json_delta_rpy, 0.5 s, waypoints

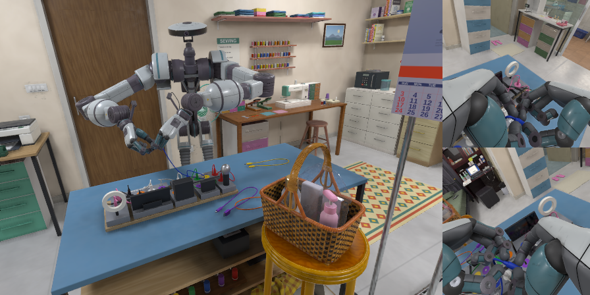R 714 -236 189, 12 79 -60, 92 -32 -23, 0, tips 24 45 133, 28 69 136, 9 55 79. L 720 -221 208, -31 -56 -77, -94 29 16, 0, tips 24 -43 133, 27 -72 136, 8 -55 93. Base. Camera 1792 -115 576, -92 16 -35, 19 98 -4

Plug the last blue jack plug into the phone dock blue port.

{"right": {"position": {"x": 0.0, "y": 0.1, "z": 0.0}, "thumb": {"thumb_x": 0.7, "thumb_y": 5.8, "thumb_z": -2.7}, "index": {"index_x": 1.3, "index_y": -7.8, "index_z": -4.8}, "middle": {"middle_x": 0.0, "middle_y": 0.0, "middle_z": -0.1}}, "left": {"position": {"x": -0.1, "y": -0.2, "z": -0.1}, "thumb": {"thumb_x": -0.1, "thumb_y": -6.7, "thumb_z": -0.3}, "index": {"index_x": -0.1, "index_y": 1.6, "index_z": -0.8}, "middle": {"middle_x": -0.1, "middle_y": -0.2, "middle_z": 0.3}}}
